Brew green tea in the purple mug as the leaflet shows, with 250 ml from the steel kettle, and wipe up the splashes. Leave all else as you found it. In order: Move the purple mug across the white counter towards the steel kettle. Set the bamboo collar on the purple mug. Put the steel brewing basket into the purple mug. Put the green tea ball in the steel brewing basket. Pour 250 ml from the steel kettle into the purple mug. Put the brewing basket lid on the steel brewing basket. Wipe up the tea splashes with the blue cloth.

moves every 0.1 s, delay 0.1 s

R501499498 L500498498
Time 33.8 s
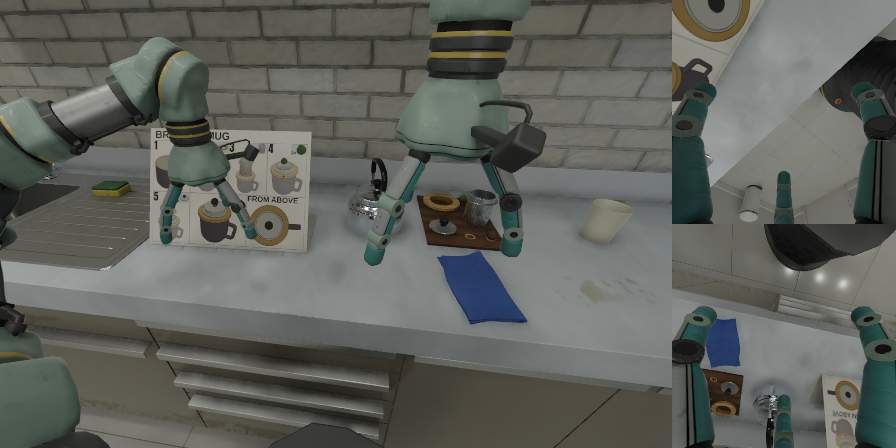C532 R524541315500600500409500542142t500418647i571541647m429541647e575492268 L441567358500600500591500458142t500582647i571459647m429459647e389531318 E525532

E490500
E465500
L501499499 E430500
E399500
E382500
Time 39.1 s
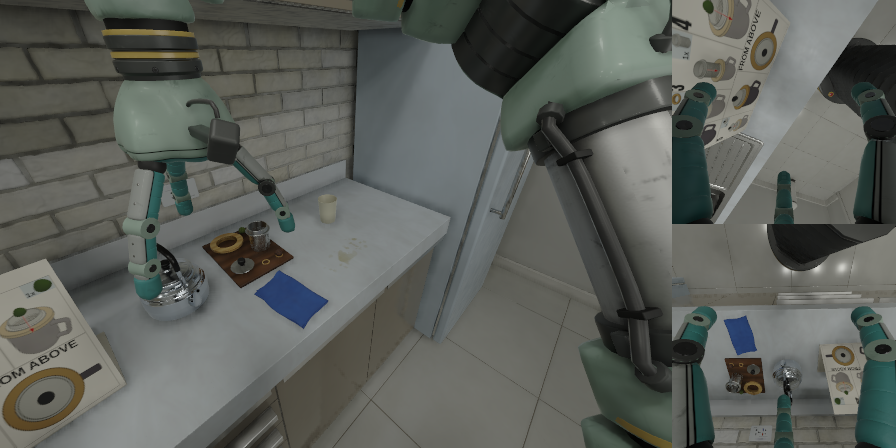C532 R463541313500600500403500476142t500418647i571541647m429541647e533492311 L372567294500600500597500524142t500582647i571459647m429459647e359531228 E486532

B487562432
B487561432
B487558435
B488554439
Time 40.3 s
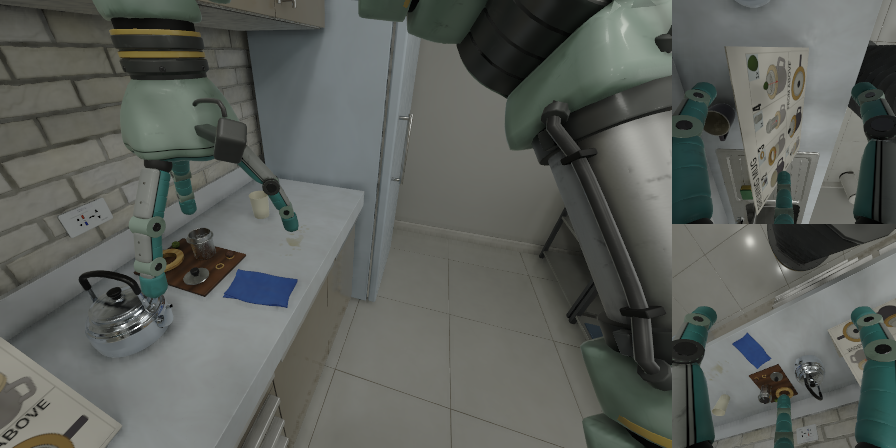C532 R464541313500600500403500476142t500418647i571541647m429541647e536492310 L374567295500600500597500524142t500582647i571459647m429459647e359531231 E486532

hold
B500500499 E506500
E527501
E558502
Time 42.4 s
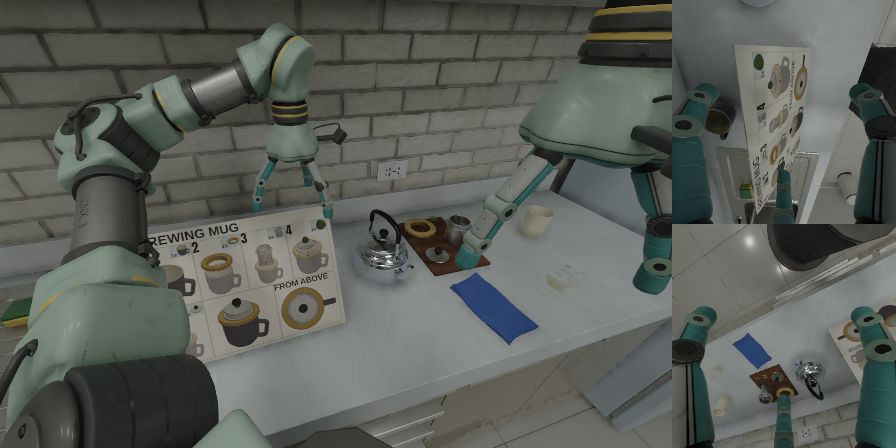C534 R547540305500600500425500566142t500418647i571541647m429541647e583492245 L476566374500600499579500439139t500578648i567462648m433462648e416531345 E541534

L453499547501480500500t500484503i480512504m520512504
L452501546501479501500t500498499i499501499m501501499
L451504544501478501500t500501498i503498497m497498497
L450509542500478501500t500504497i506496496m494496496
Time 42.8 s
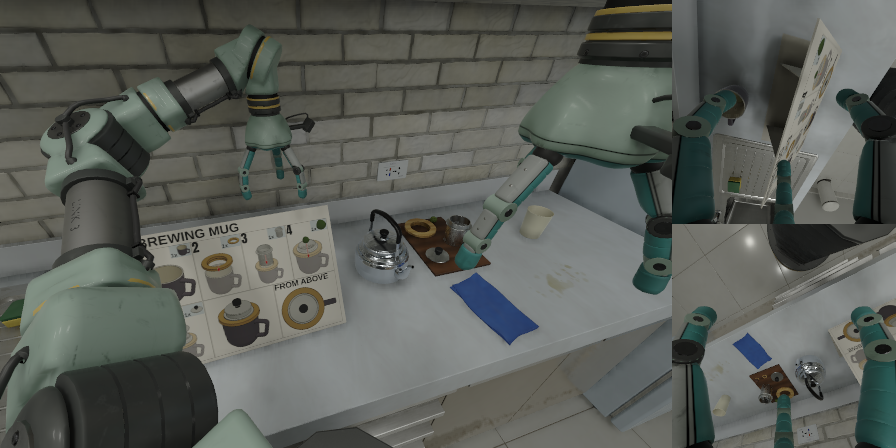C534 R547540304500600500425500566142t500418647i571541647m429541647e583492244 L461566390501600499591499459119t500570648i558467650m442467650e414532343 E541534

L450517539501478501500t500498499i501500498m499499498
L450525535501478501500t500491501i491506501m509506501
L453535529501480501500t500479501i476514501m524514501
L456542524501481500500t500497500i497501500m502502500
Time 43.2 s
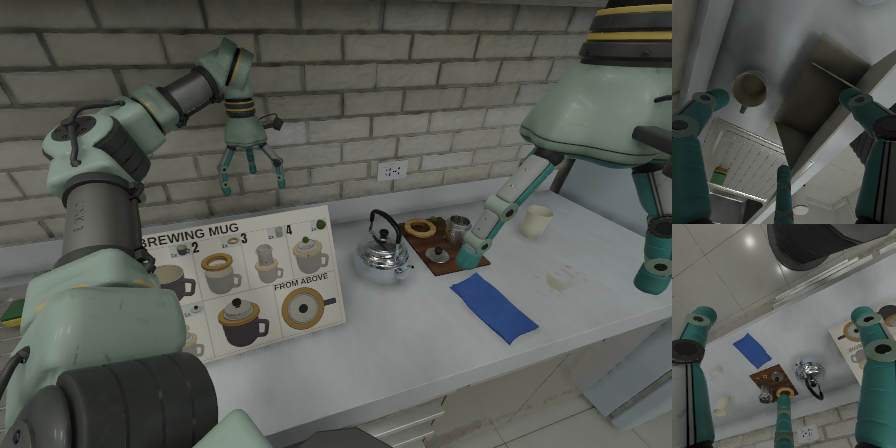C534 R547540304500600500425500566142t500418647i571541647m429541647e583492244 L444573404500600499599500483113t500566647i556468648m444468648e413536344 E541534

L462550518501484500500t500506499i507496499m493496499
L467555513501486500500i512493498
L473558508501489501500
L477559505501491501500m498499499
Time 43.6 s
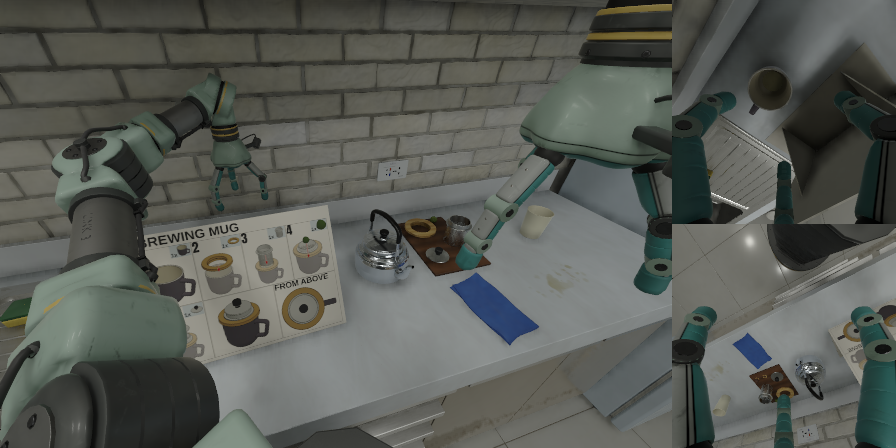C534 R547540304500600500425500566142t500418647i571541647m429541647e583492244 L431590411500600499600500501116t500567647i557467647m443467647e410545344 E541534

L483557502501493500500
L489550500
L494534498
hold
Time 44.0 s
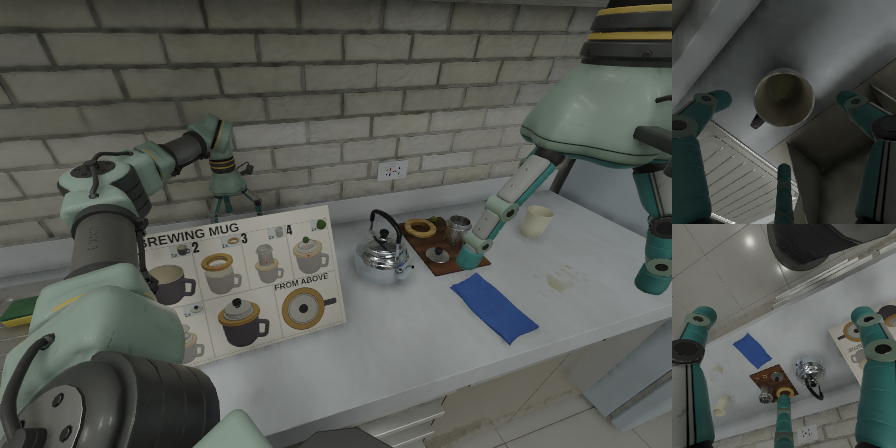C534 R547540304500600500425500566142t500418647i571541647m429541647e583492244 L426609412500600500600500509118t500567647i558467646m442467647e408551343 E541534

hold
hold
hold
hold
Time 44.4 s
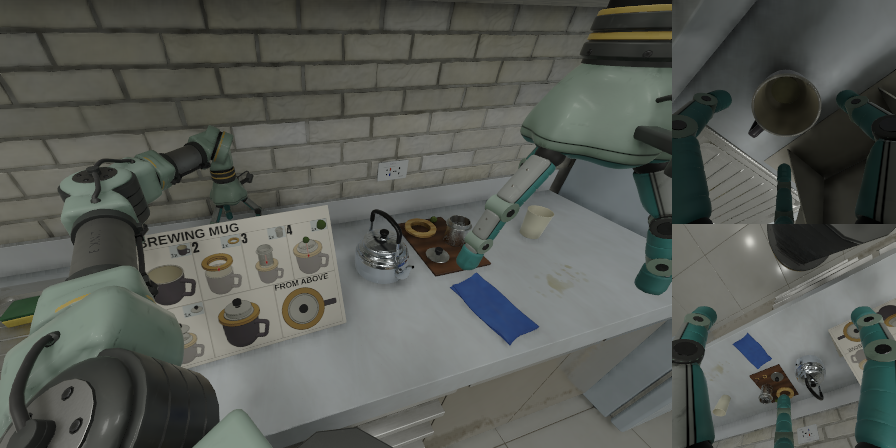C534 R547540304500600500425500566142t500418647i571541647m429541647e583492244 L426612412500600500600500509118t500567647i558466646m442467647e408552343 E541534

hold
L500497497
L499496496
hold
hold
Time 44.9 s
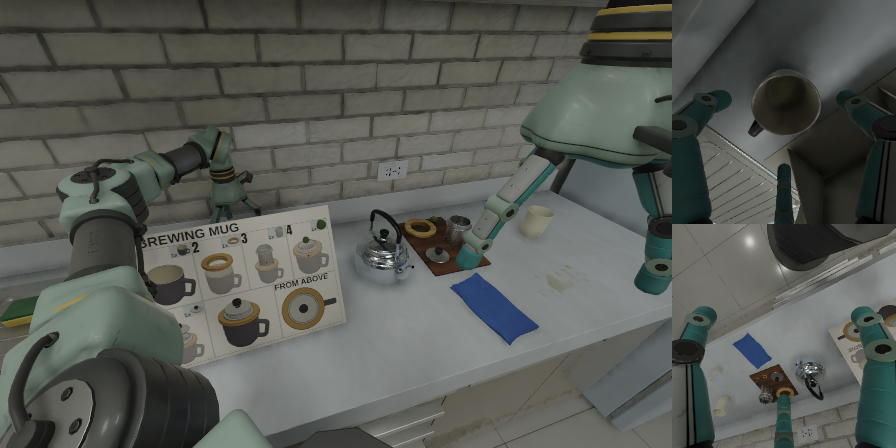C534 R547540304500600500425500566142t500418647i571541647m429541647e583492244 L425612412500600500600500509118t500567647i558466646m442467647e407552343 E541534

hold
hold
L503509498
L504521497t500499500i499501500m501500500
L504528497
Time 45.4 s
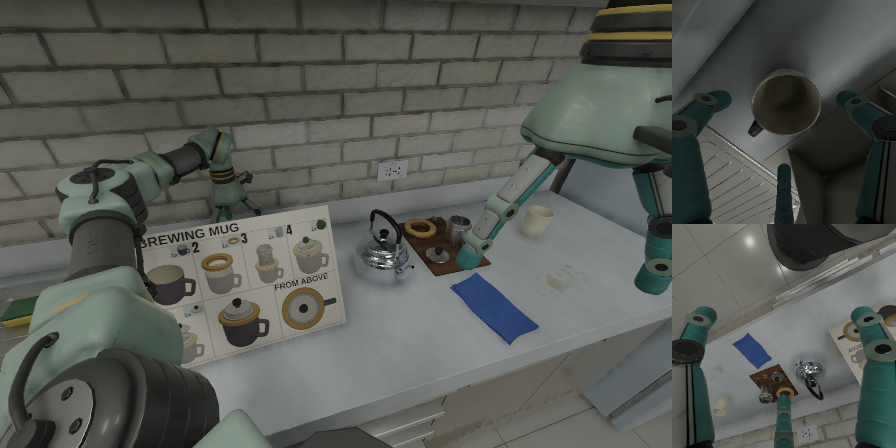C534 R547540304500600500425500566142t500418647i571541647m429541647e583492244 L426614412500600500600500509117t500567647i558467646m442467647e407553343 E541534

L502529497t500498500i498501500
L501527498500499500500t500495500i494503501m506503501
L501525498t500501500i499501500m501500500
L501517498t500501500i501500500
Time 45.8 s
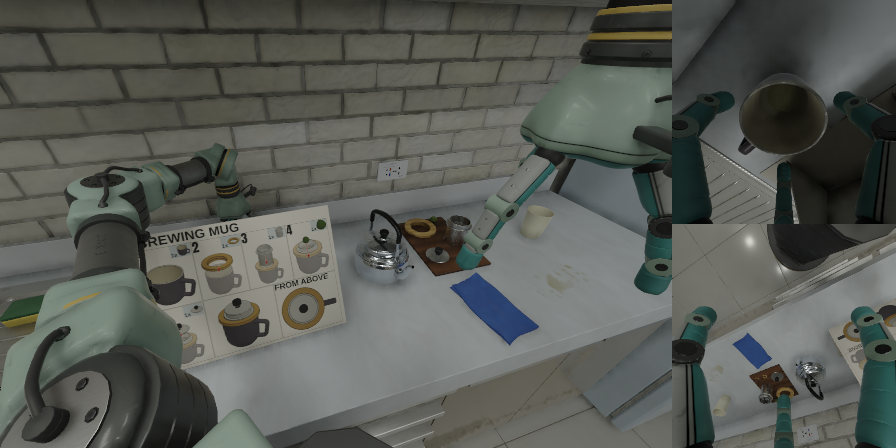C534 R547540304500600500425500566142t500418647i571541647m429541647e583492244 L426624411500600500600500510110t500564647i554469647m445468647e408555344 E541534

Li502499500m498499500
Lm499500500
Lt500496500i496502500m503502500
Lt500487500i490506500m510506500
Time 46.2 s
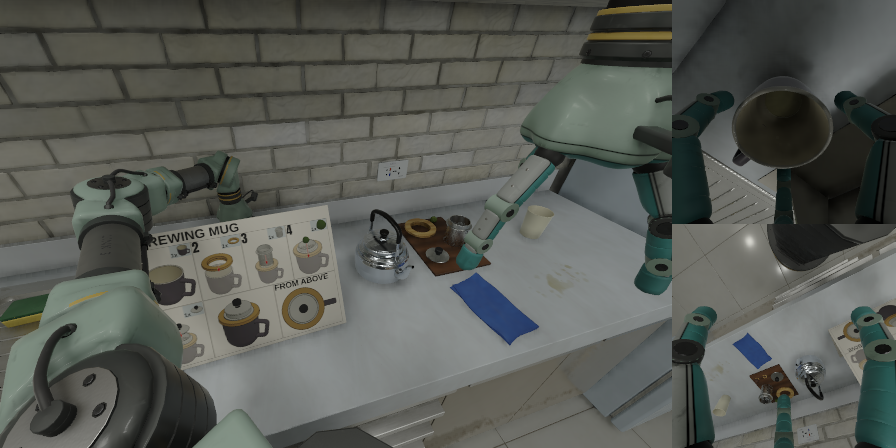C534 R547540304500600500425500566142t500418647i571541647m429541647e583492244 L427627411500600500600500510112t500564647i555468647m444468647e408556344 E541534

Li490506500
Li496502500m504502500
Lt500499500
Lt500502500i491505500m508505500
Lt500495500i482510498m518510498
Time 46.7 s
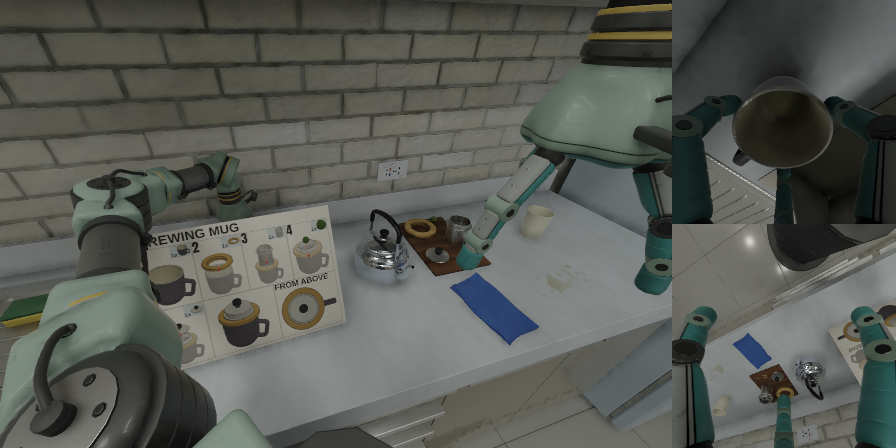C534 R547540304500600500425500566142t500418647i571541647m429541647e583492244 L427627411500600500600500510096t500554647i549472647m451472647e408556344 E541534

Lt500488500i476514497m523514497
Lt500487499i477512497m522511497
Li477510497
hold
hold
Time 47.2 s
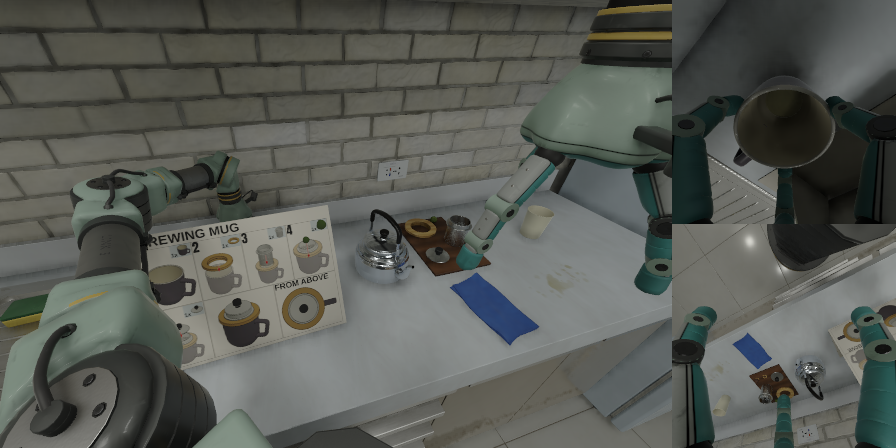C534 R547540304500600500425500566142t500418647i571541647m429541647e584492244 L427627411500600500600500510092t500554647i547474646m453474647e408556344 E541534

L502487498500501500500
L506476499
L516462501500503500500
L527454503501504500500
L539452505501506500500
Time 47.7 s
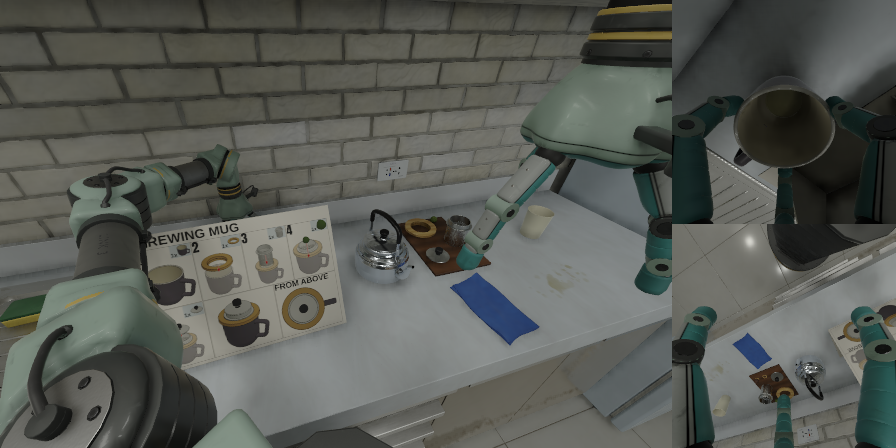C534 R547540304500600500425500566142t500418647i571541647m429541647e584492244 L428622412500600500600500509092t500554647i547474646m453474647e409554343 E541534

L547453507501507500500
L552457508501509500500
L555460508501510501500
L556463507501510500500e543478518
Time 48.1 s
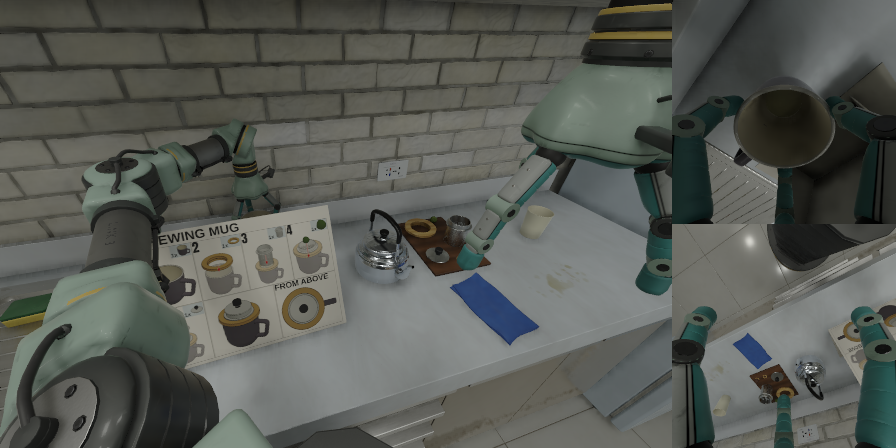C534 R547540304500600500425500566142t500418647i571541647m429541647e584492244 L442607414500600501600500501092t500555647i547474646m453474647e416549348 E541534

L558464506501511500500e546477516
L558465505502512500500e547477514
L559465504502513500500
L559466502502514500500
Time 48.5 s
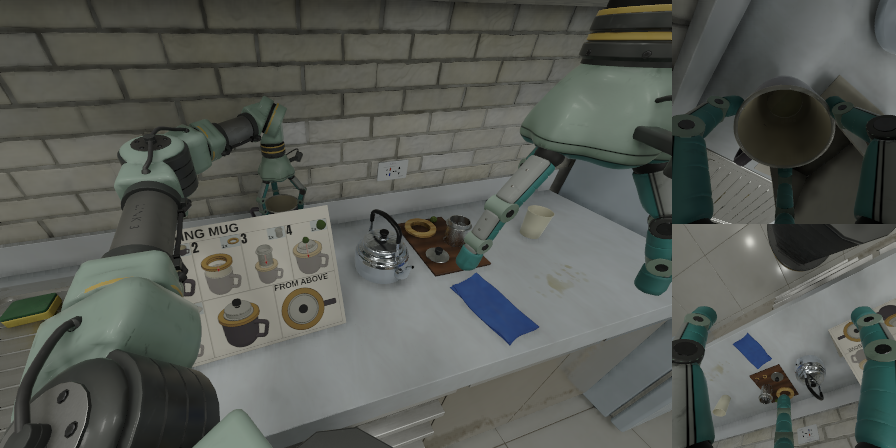C534 R547541304500600500425500566142t500418647i571541647m429541647e583492244 L461596417500600502599500488092t500555647i547474646m453474647e429541353 E541534

L559466500501514500500m523509497
L559466498501515501500
L559466495501516501500
L559466490502517501500
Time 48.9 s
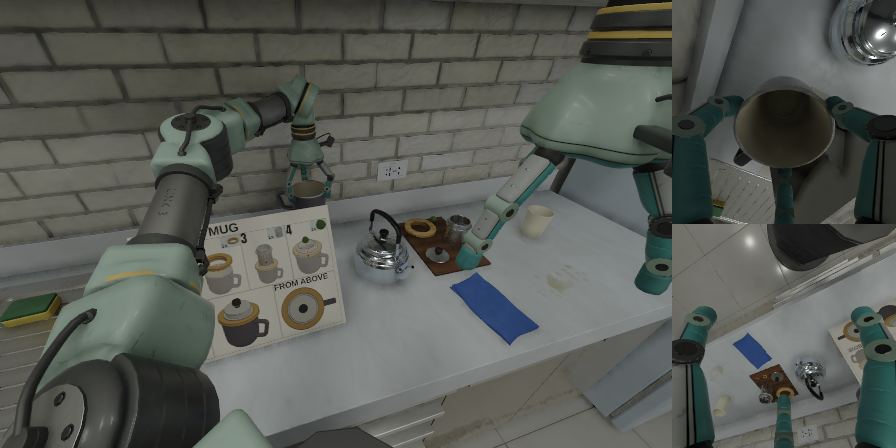C534 R547540304500600500425500566142t500418647i571541647m429541647e583491244 L483584418500600503595501470092t500554647i547474647m453474647e450533356 E541534

L558466485502517500500
L555467478501518500500
L552468471501517500500
L548472461501516501500
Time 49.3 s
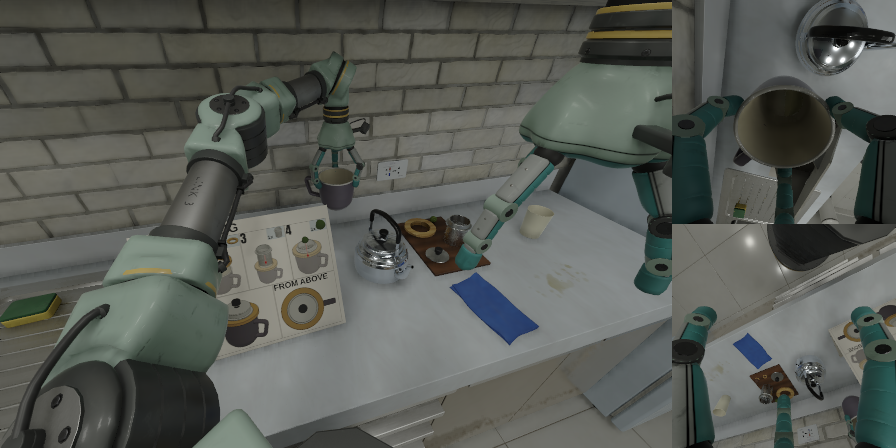C534 R547540304500600500425500566142t500418647i571541647m429541647e583491244 L502573414501600504587502451092t500554647i547474647m453474647e462526354 E541534

L544477453501515501500
L538484446500512501500
L534491442499509500500
L531500440499506500500
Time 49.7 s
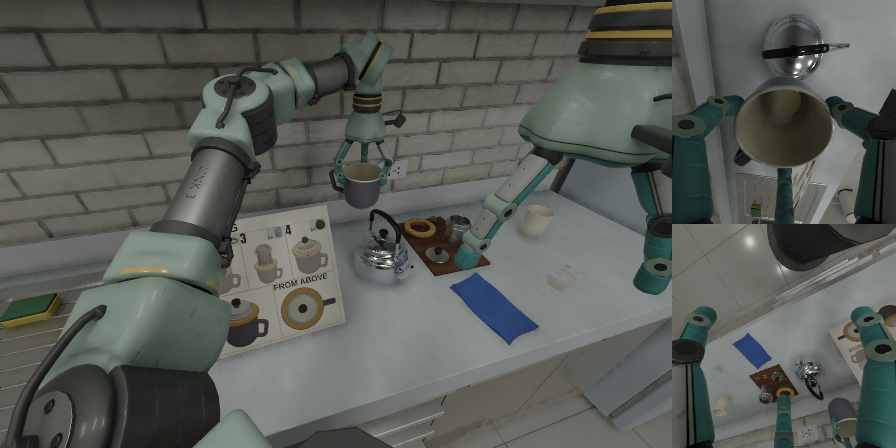C534 R546540304500600500425500566142t500418647i571541647m429541647e582491244 L515567402500600505579503439092t500554647i547474647m453474647e463522352 E541534

L528507439
L526515440499501500500
L525520442498499500500
L525527444498498500500
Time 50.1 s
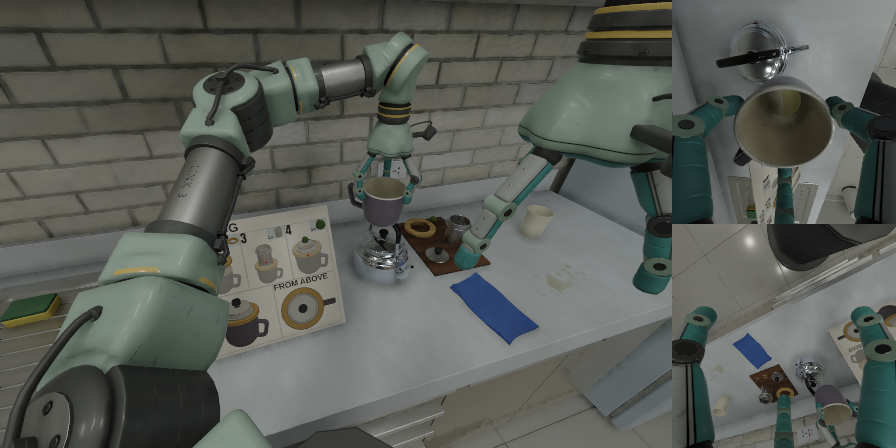C534 R547540304500600500425500566142t500418647i571541647m429541647e582491244 L527570380500600505576503435092t500554647i547474647m453474647e461523353 E541534

L524532447498497500500e514523508
L523538450498496500500
L521542454498496500500
L520547459498496500500
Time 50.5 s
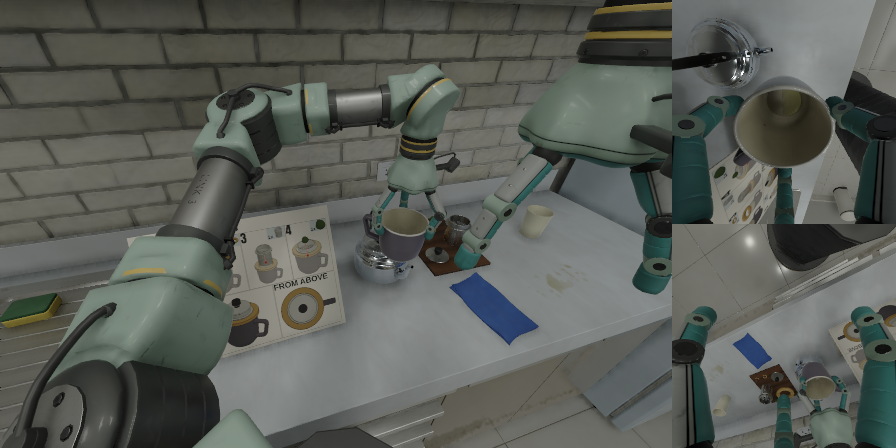C534 R546540304500600500425500566142t500418647i571541647m429541647e582491244 L534582363500600503578502437092t500554647i547474647m453474647e465531356 E541534

L518551464498496500500
L515555469498496500500
L513557474499496500500
L510558480
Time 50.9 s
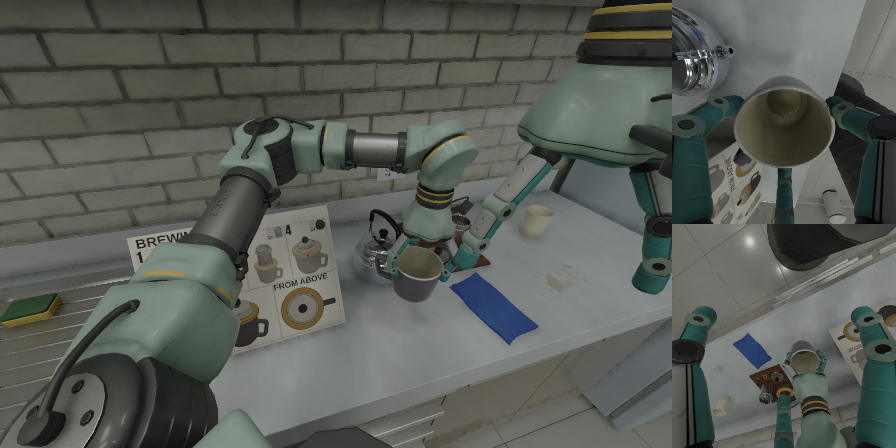C534 R546540304500600500425500566142t500418647i571541647m429541647e582491244 L540600352499600501581501441092t500554647i547474647m453474647e471542358 E541534

L507556485500498500500
L504549490
L502539494
L500526497
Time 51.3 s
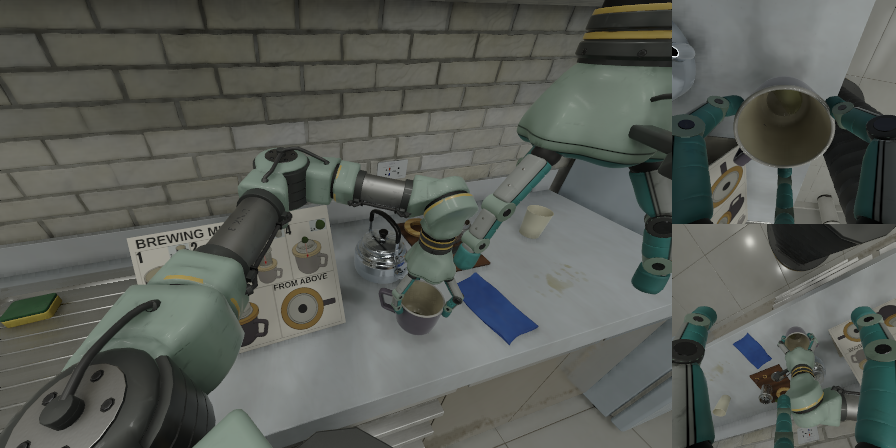C534 R546540304500600500425500566142t500418647i571541647m429541647e582491244 L543619347499600500582501443092t500554647i547474647m453474647e474553358 E541534

L500516498
L500510498
L500508498t500491500i482507499m517507499
L500505498500500500500t500497500i494503500m506502500
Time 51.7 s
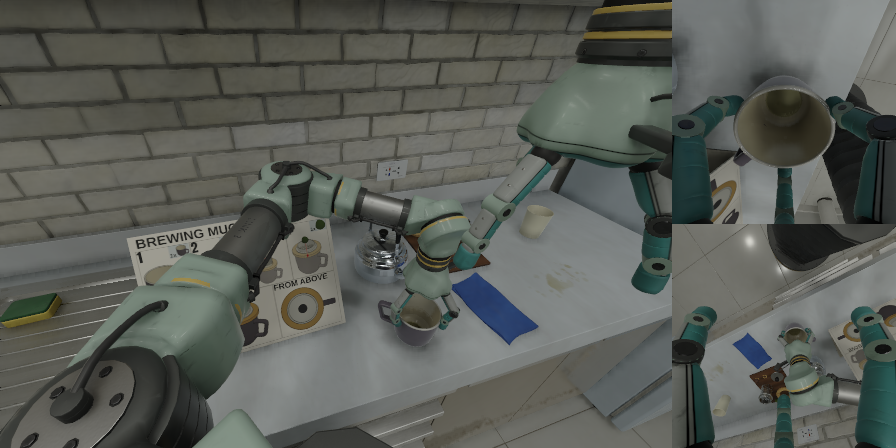C534 R546540304500600500425500566142t500418647i571541647m429541647e582491244 L543626347499600500582501443092t500554647i547474647m453474647e475556358 E541534

Lt500501500i501500500m499500500
Lt500502500i502499500m498499500
Lt500503500i502499500m498499500
Lt500504500i503498500m497498500
Lt500505500i504497500m496497500
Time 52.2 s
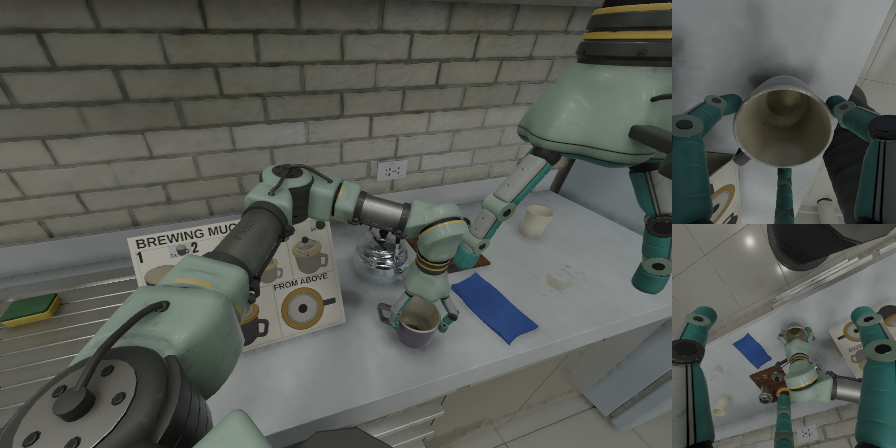C534 R546540304500600500425500566142t500418647i571541647m429541647e582491245 L543627347500600500582500443098t500557647i550473647m450472647e475557358 E541534

hold
hold
Li500499500
hold
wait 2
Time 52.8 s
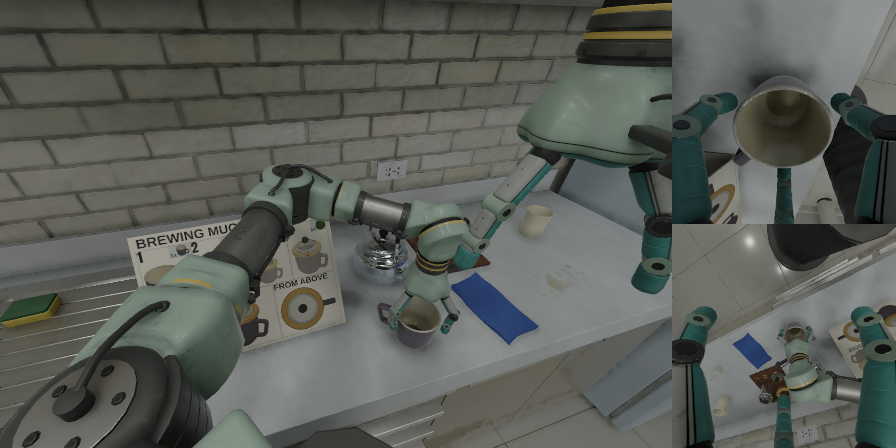C534 R546540304500600500425500566142t500418647i571541647m429541647e582491245 L543627347499600500582501443106t500561647i553470647m447470647e475557358 E541534

hold
hold
L500499499
hold
L500499500
L500499499
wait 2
R519506487500497500500t500501500 L499479498t500502500i502499500m498499500
R537514476500493500500i499500500m501500500 L497459497500500499500t500503500i503498500m497498500
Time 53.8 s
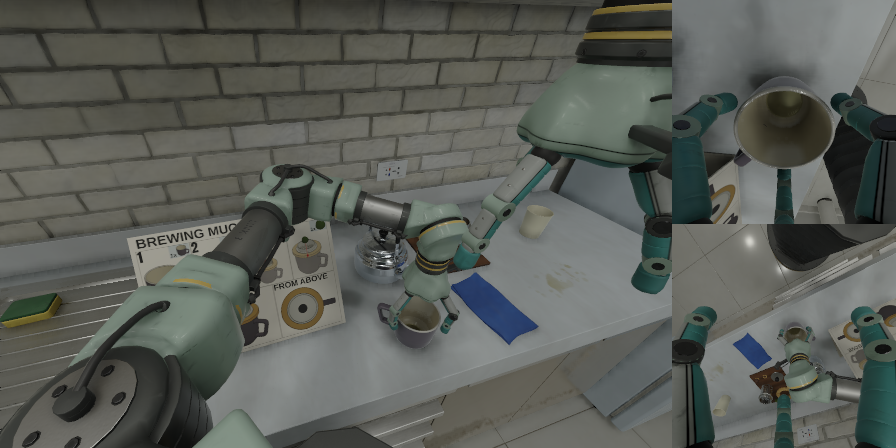C534 R547541304500600500425500566142t500418647i571541647m429541647e583492244 L543626347499600500582501443107t500562647i553469647m447470647e475557358 E541534

R553520466500491500500t500504501i494497502m506497502 L495442495
R558522463500490500500t500501500i499499500m501499500 L492438491t500503500i502498500m498498500
R558522463500490500500t500504501i495497502m505497502 L486440487
R556522464500490500500t500499499i502501499m498501499 L480443484t500502500i502499500m498499500
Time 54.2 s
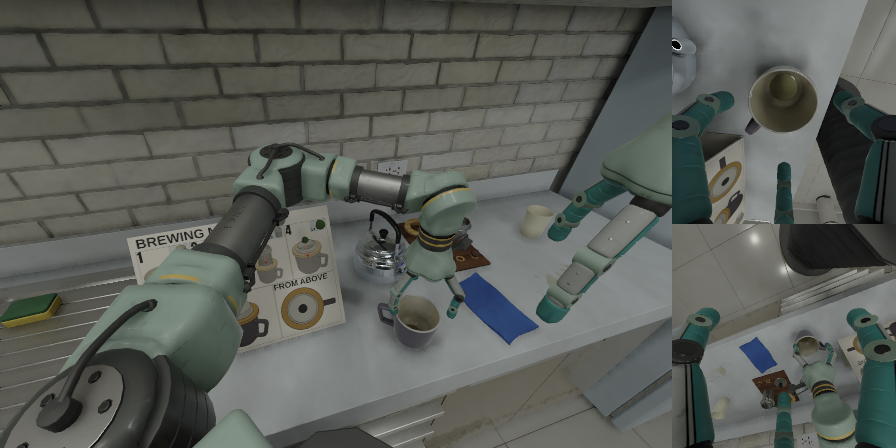C534 R563547295500600500419500558141t500421647i568539648m432539648e595495235 L541610346501600500582500443114t500565647i556467647m444468647e472548358 E541534

R555523465500489500500t500503501i496497501m504497501 L472449480
R555522465500489500500t500499499i501501498m499501498 L467455476
R556522465500489499500t500504501i496498501m504498501 L461463471
R557522465500490499500t500499499i502501499m498501499 L457470467
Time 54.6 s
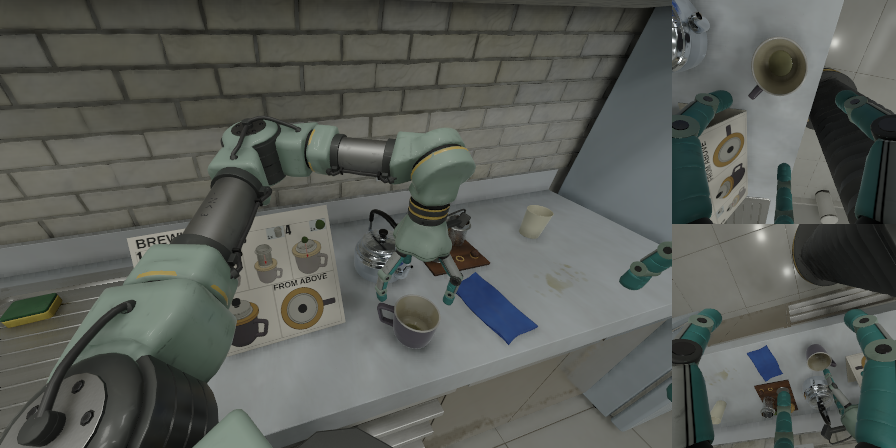C534 R584556282500600500411499546136t500423647i566538647m434538647e611503216 L530592338501600500582499443117t500567647i557467647m443467647e462536357 E541534

R557522465500490499500t500499499 L454478465
R557523465500490500500t500499499i502501499m498501499 L455484465
R556522465499490500500 L467490475
R556523465499490500500t500501501 L482495486
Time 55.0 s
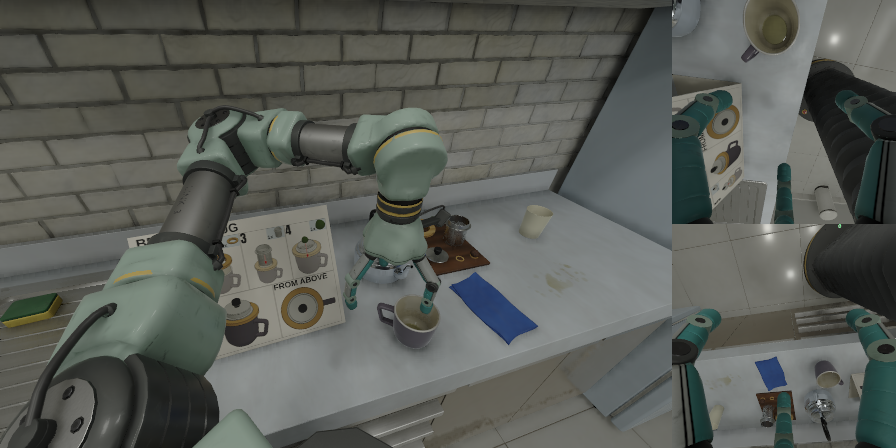C534 R601563272500600501407499537138t500423646i567538647m433538647e617509205 L517586329501600501582500443117t500567647i557467647m443467647e454534357 E541534

R557523466500490499500t500505501i495497501m505497501
R557523467500490499500t500501500i500500499m500500499
R557523467500490499500t500505501i495497502m505497502
R556522466500490499500t500500499i500500499m500500499
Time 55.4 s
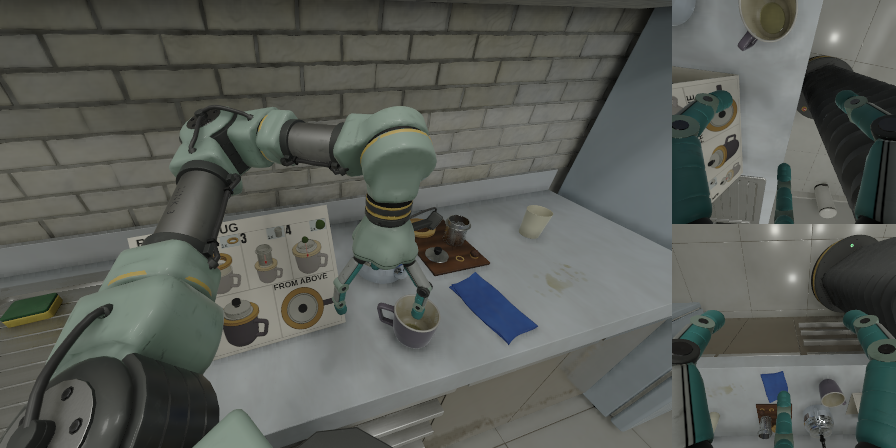C534 R623572260500600500403499525132t500426647i564537647m436537647e622518189 L514585327500600500582500443117t500567647i557467647m443467647e451533357 E541534

R556522466500490499500t500503500i495497501m505497501e504517474
R556522466500489499500t500499499i501501499m499501499e503515478
R556522467500489499500
R556523467500490499500t500499500i501500500m499500500
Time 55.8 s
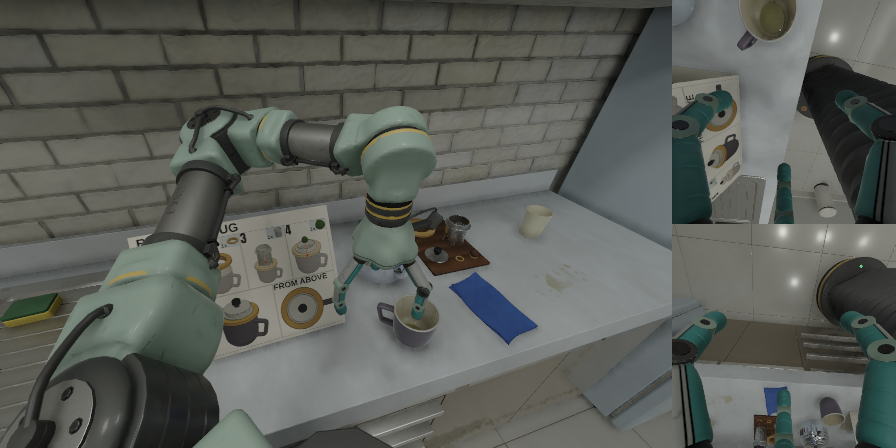C534 R640579250500600500401500514128t500427647i562536647m438536647e623523182 L514585327500600500582500443117t500567647i557467647m443467647e451534357 E541534

R556523467500490500500i500500499m500500499e506522491
R557523467499490500500t500501500i501500500m499500500e506522495
R556522467500490499500t500505501i496498501m504498501e506519500 Le502504502
R556523467500489499500t500501500i499500500m501500500e506516504
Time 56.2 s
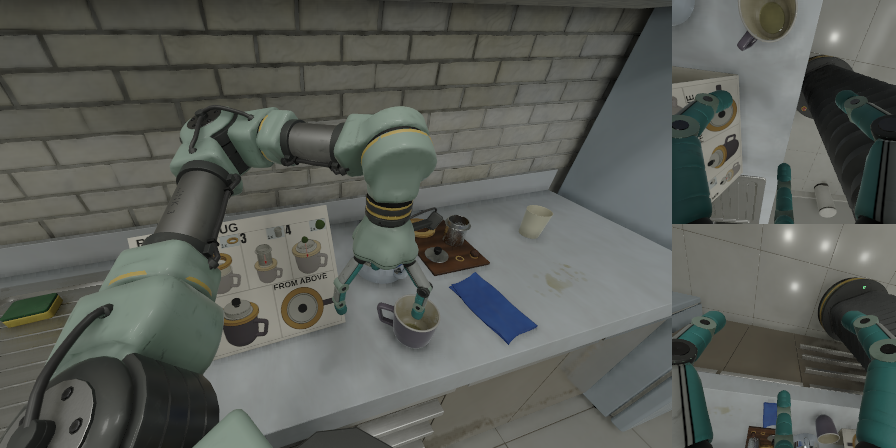C534 R661588238499600500400499501128t500428647i563536647m437536647e625531177 L514585327500600500582500443117t500567647i557467647m443467647e451534357 E541534

R556523467500489499500t500504501i494497501m506497501e507518509
R556523467500490499500t500499499i500500499m500500499e508519515
R556522467500490499500t500504500i495497501m505497501
R553521469500490499500t500499499i502501499m498501499
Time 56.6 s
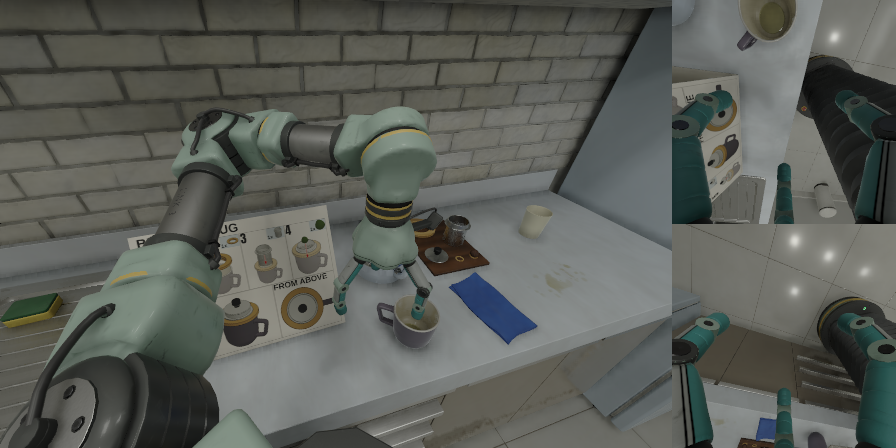C534 R678595228499600501400499490122t500430647i559534647m441534647e627535178 L514585327500600500582500443117t500567647i557467647m443467647e451534357 E541534

R536514478
R518506489
R504500497t500499500
hold
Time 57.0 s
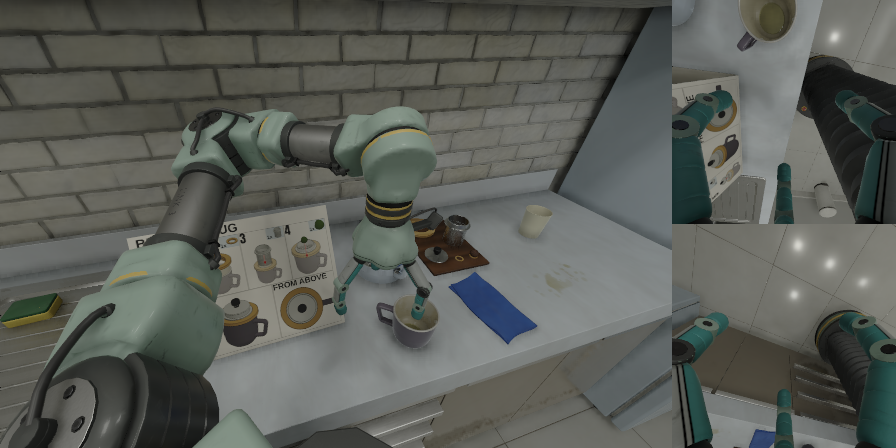C534 R690600221499600501401499483124t500430646i561535647m439535647e628540185 L514585327500600500582500443117t500567647i557467647m443467647e451534357 E541534

hold
R498498500500500499500
hold
hold
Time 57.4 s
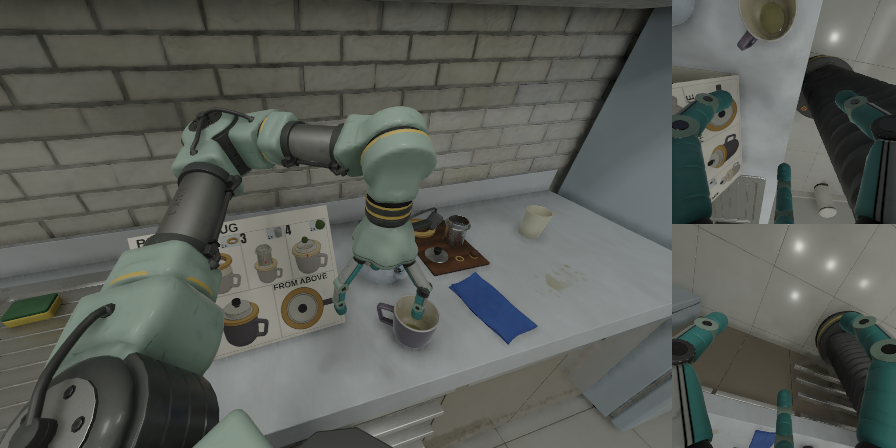C534 R690600221500600500402500483125t500429647i561535647m439535647e629540185 L514585327500600500582500443117t500567647i557467647m443467647e451534357 E541534

hold
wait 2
R496497500 L497499500
R496496500 L497499501
R496496500
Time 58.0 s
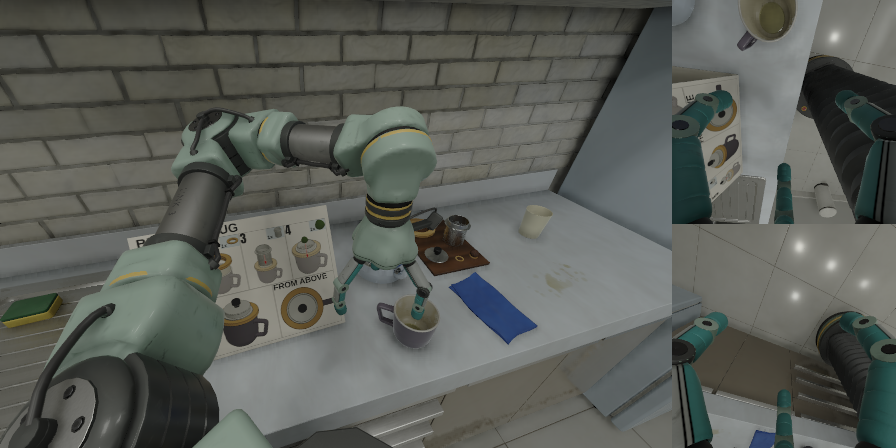C534 R690600221500600501401500483125t500429647i561535647m439535647e629540185 L514585327500600500582500443117t500567647i557467647m443467647e451534357 E541534

L497499500
hold
hold
hold
hold
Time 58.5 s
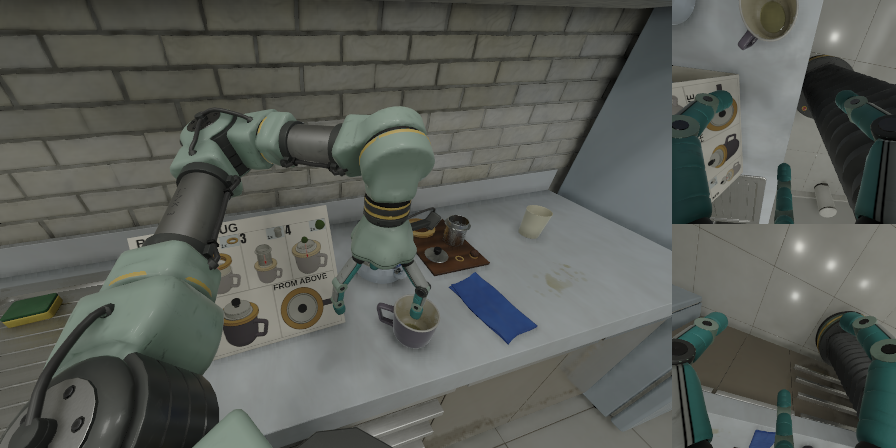C534 R690600221500600500401500483125t500429647i561535647m439535647e629539184 L514585327500600500582500443117t500567647i557467647m443467647e451534357 E541534

B500499503
B500497508
B501493514
B502489520
B502485526
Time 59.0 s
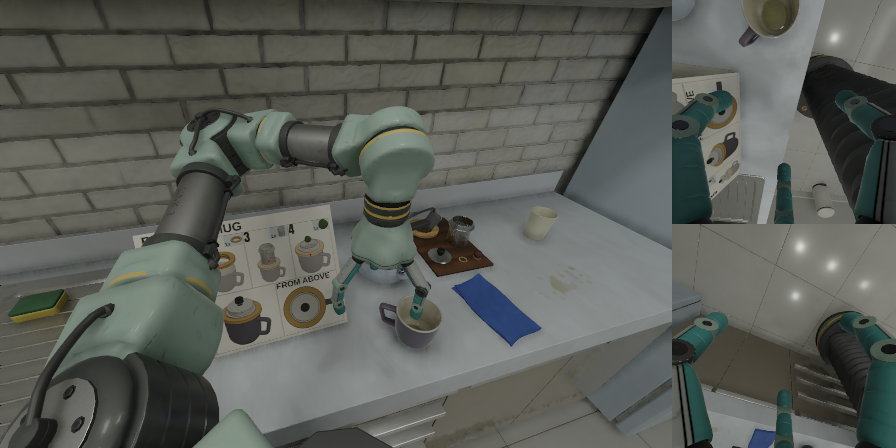C534 R690599221500600500401500483125t500429647i561535647m439535647e629539184 L514585327500600500582500443117t500567647i557467647m443467647e451534357 E541534

R500500499 L501499499 B502482532
B503479539
B504477545
B504474550
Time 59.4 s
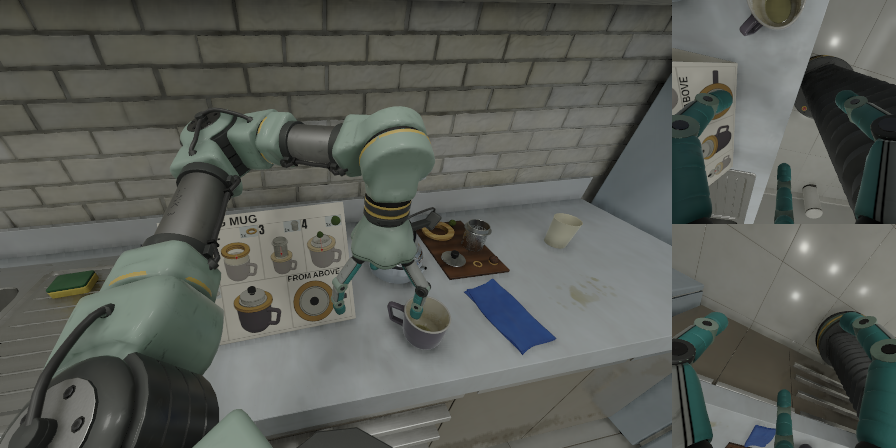C534 R690600221500600500401500483125t500429647i561535647m439535647e629539185 L514585327500600500582500443117t500567647i557467647m443467647e451535357 E541534

B505471555
B505468560
B506465564
B506463569
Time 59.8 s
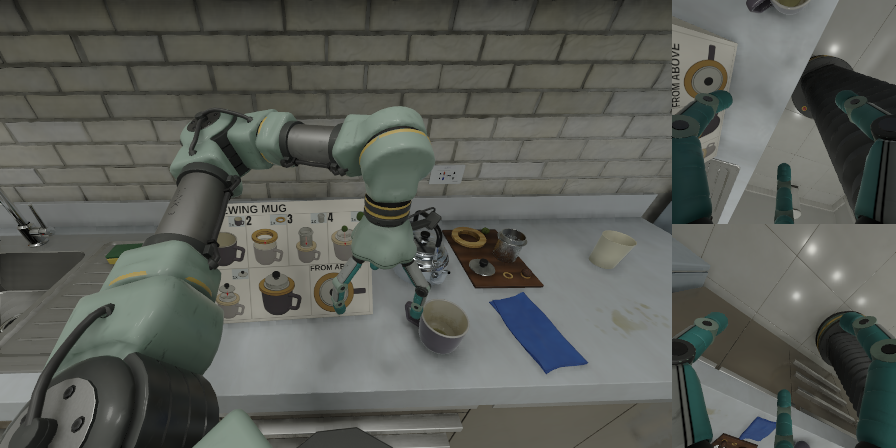C534 R690600221500600500402500483125t500429647i561535647m439535647e632539187 L514586327500600500582500443117t500567647i557467647m443467647e449535355 E541534

B507461573
B508459577
B508457579
B508456582
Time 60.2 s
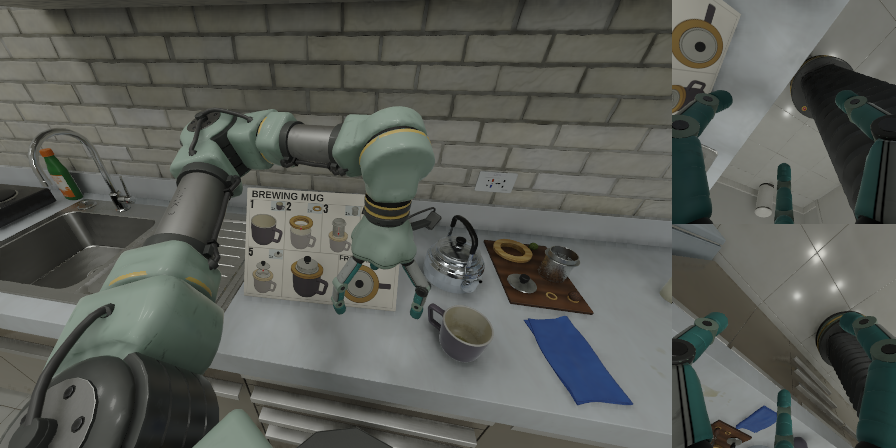C534 R690600221500600501401500483125t500429647i561535647m439535647e632539188 L514585328500600500582500443117t500567647i557467647m443467647e449535355 E541534

B509455585
B509454587
B509454588
B509453588
